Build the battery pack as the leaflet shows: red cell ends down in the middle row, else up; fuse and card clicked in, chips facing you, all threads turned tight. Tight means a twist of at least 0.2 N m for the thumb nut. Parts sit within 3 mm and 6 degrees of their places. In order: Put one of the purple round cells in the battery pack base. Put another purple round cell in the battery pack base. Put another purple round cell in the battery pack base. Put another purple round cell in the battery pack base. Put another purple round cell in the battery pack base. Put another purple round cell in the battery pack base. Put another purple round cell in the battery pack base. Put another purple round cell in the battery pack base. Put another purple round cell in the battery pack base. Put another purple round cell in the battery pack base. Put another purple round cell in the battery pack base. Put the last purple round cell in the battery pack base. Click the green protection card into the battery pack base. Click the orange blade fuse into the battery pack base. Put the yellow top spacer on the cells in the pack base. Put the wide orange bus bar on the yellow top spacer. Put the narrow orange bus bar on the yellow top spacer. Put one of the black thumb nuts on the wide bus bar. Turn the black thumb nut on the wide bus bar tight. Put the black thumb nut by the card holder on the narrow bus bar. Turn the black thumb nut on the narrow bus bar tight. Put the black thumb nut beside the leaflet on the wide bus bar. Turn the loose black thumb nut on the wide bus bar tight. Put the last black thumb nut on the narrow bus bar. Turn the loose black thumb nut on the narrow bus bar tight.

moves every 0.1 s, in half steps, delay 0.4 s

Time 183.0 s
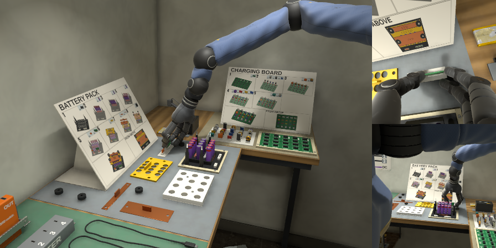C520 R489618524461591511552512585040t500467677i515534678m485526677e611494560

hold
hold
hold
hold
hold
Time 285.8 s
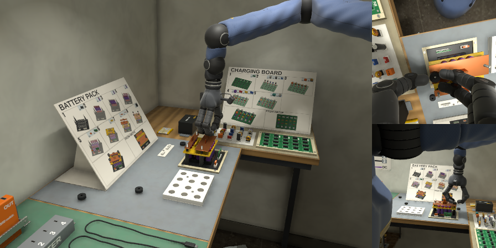C520 R528605517499600498454498411019t500479659i515520661m485520660e623487562

R500498497503400503500e497490497
R500496497503402503500
R499496494503402503500e497490497
R501496496500402503500
R501496496500400503500e495490496
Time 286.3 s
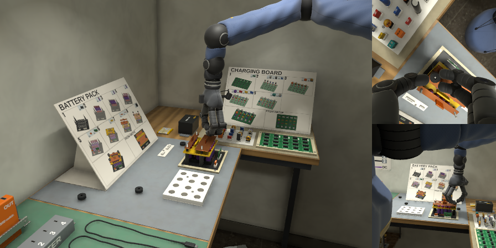C520 R528605517499600497541498409019t500479659i515520661m485520660e622485562

R503496497502402504500
R501496496502400504500
R503498497503400503500e497490497
R501498496503400503500
R501496496502402504500e498488496
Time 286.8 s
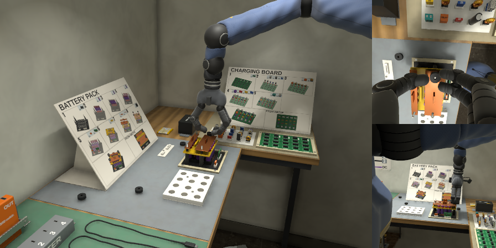C520 R528605516499600497599500487019t500479659i515520661m485520660e621480560

R501496496500402503500
R504496495500400503500
R504498495502400504500e500488497
R504498498502400504500
R503498497503402503500
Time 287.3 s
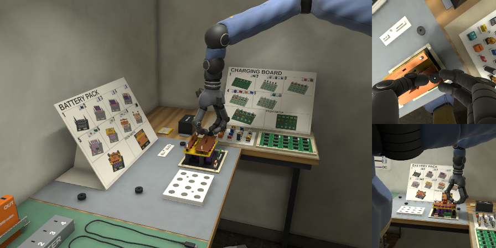C520 R528605516499600497571503570019t500479659i515520661m485520660e620477559

R504500498503414503500e503518505
R503500500500426503500
R503500500500454503500
R500496497502484501500
hold
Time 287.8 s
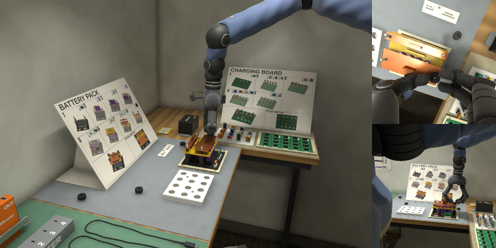C520 R528605516499600497488503599019t500479659i515520661m485520660e620475559

R501496496500500500500
hold
Rt500504500i500496500m500496500
R501496498500508500500t500506500i500494500m500495500
R501496498500516500500m500495500
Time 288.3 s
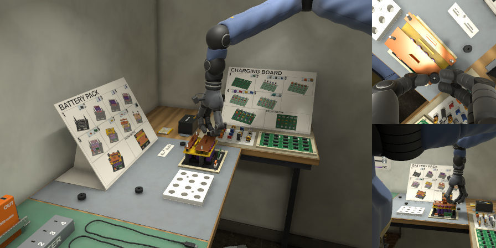C520 R528605516499600497461502592019t500479659i515520661m485520660e621476559

R500498497498534499500t500499499i500494499m500495499
R500498497500552497500t500501498i500498498m500499499
R500498497500574497500t500503498i500497498m500497498
R500498497498590496500t500506497i500497497m500495497e503514505
R501498498497598497500i500497498
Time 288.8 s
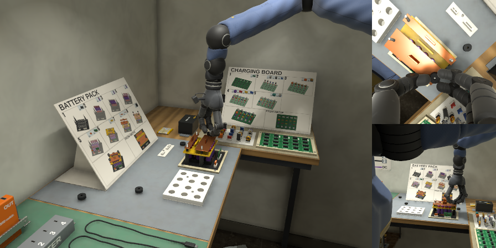C520 R528605516498600497469503595013t500481660i515516661m485516661e621477559

R501498498500600497500
R501498498500600497500e502516504
R500498497498600496500
R501498498497598497500e505514504
R501498498497600497500
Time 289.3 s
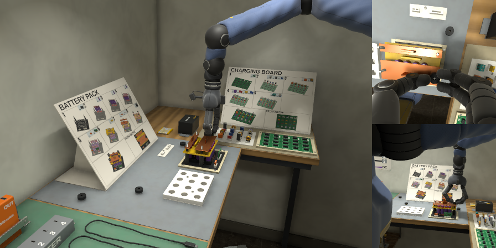C520 R528605516499600496543504590012t500481658i515515660m485517661e621480560

R501498498500600497500
R501498498498598496500e499514502
R500498500498598496500
R500498500498600496500m500493496
R501498498500600497500e500514503
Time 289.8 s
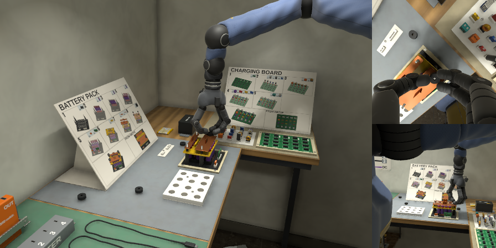C520 R528605516499600496598502520012t500482658i515515660m485517661e622484561

R501498498500598497500
R501498498497600497500e502512501
R501498498497600497500
R501498498497600497500t500504499
R501498498498598496500e505510504
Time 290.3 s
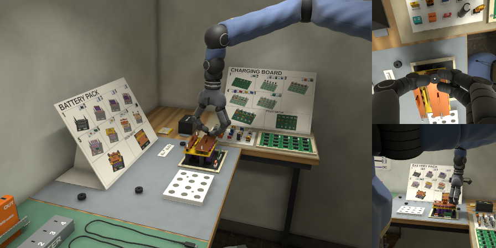C520 R528605517499600497576499435012t500482658i515515660m485517661e623486562

R501498498498598496500
R501498498498596496500
R501498498497596497500e507512504
R501498498498596499500t500503499m500492495
R501498498500596497500
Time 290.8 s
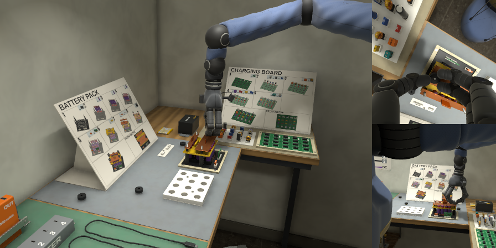C520 R529605517499600497494497400012t500482658i515515660m485517661e623489563

R501498498498594496500e503508503
R500498500497594497500
R500498500497594497500
R501498498498596496500e499510502
R501498498500596497500
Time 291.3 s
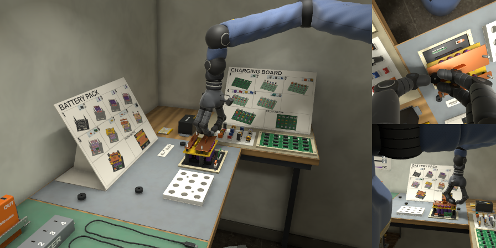C520 R529605516499600497419497442012t500482658i515515660m485517661e624491563

R501498498500594497500e502506501
R501498498498586499500e501490498
R501498498498576499500e501484498
R503498500498548499500
R503498500
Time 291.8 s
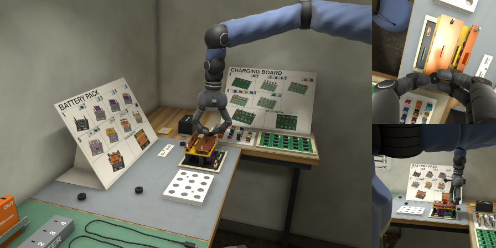C520 R529605516499600497401500517012t500482658i515515660m485517660e624493563

hold
hold
R501496498500500500500
hold
hold
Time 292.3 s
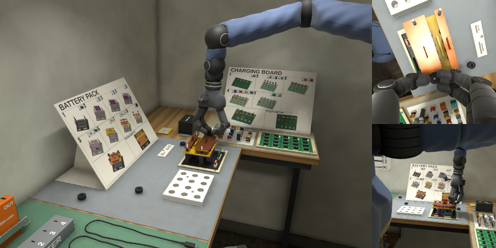C520 R528605516499600496424502565012t500481658i515515660m485516660e624491563

hold
R501496498500500500500
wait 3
R503498497502492501500t500503499i500497499m500494496
R504498498502480501500t500501500i500499500m500498499
R503498500502462501500t500499500i500501500m500501500
R503496500502446501500t500498500i500502500m500502500
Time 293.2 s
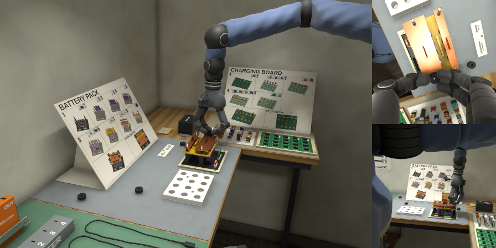C520 R528605516499600496425502566012t500481659i515515660m485516660e624491563

R503496500502426504500t500496500i500503500m500504500e501494498
R501494498502412504500t500497500
R501494498502406504500t500499500
R501496498503406503500i500502499e500494500
R501496498503406503500
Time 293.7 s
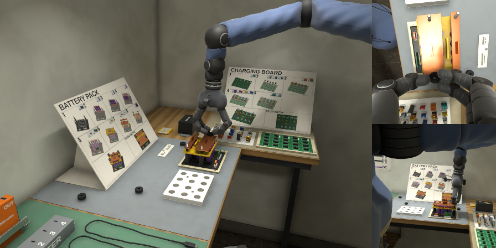C520 R529605516499600496405500531016t500479659i515517661m485518660e624490563

R500496497502404504500e497492497
R498496499502404504500i500501500
R500496500502404504500e501490498
R501498498503406503500
R500496497503408503500
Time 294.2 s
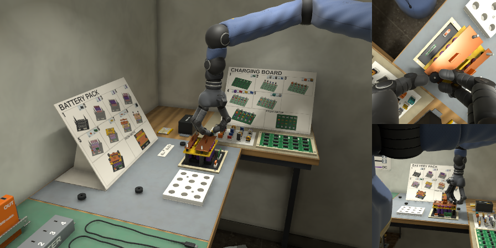C520 R529605516499600496416497446019t500478659i515520660m485520660e624488563

R500496497502408504500e497492497
R501496498502404504500
R500496497502402504500
R500498497503402503500e494492498
R500498497502402504500
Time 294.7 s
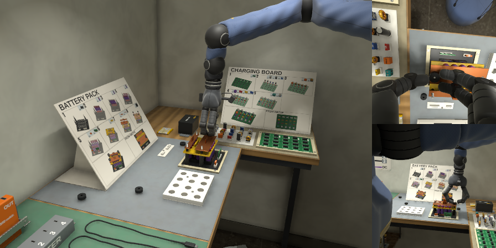C520 R528605517499600496488496401020t500478659i515520660m485520660e623485562

R498496496502402504500e497490497
R500496497502400504500
R500496497503400505500e494488495
R501496496503400505500
R502496494502402504500
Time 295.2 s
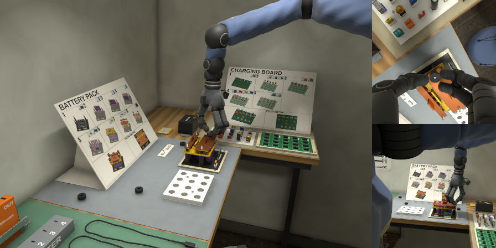C520 R528605517499600496571498430020t500478659i515520660m485520660e622482561

R501496496502402504500e495492496
R501498496502402504500
R501496496502402504500e494488495
R503496497502400504500
R503496497503400505500
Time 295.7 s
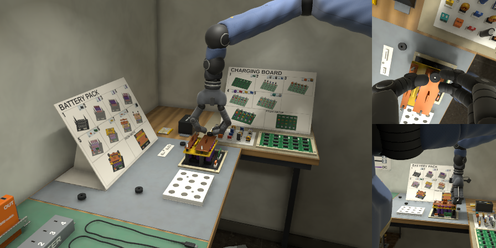C520 R528605516499600496600502505020t500478659i515520660m485520660e622480560

R504498495503402505500e498488496
R503496497502400504500
R503496497502400504500
R503500497502402504500
R504500498502412504500e503516505
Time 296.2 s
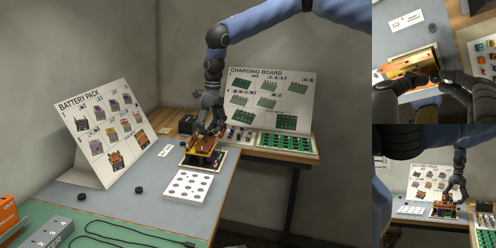C520 R528605516498600496557504582020t500478659i515520660m485520660e621476559

R503498497503426503500e511540515
R504498498502456501500
R501498498500482500500
hold
hold
